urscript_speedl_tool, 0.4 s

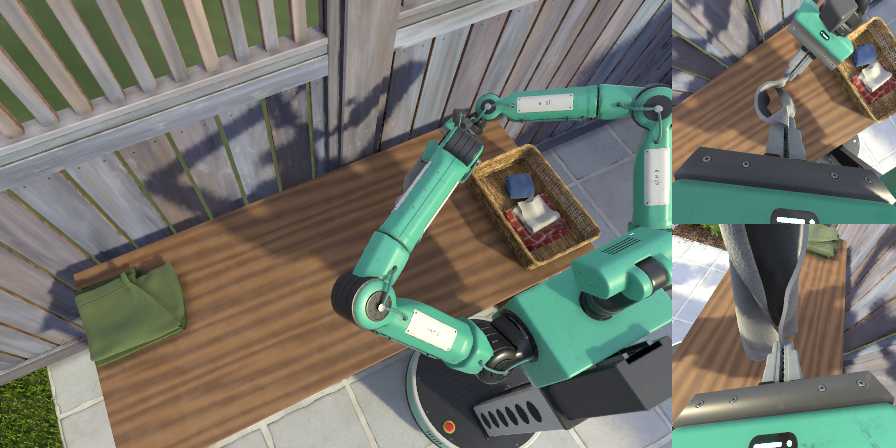R 292 1144 748, -64 67 -38, -69 -28 67, 3. L 267 1004 643, 2 92 39, 94 12 -31, 3. Base. Camera 2326, 1 90 43, 100 -1 0

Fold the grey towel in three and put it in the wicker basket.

speedl(in_tool([-0.013, 0.003, -0.072, 0.32, -0.37, -0.22]), a=5) # right
rq_move(254) # right
speedl(in_tool([-0.049, 0.035, 0.003, -0.06, -0.14, -0.07]), a=5) # left
rq_move(253) # left
set_base([0.000, 0.000, 0.000])
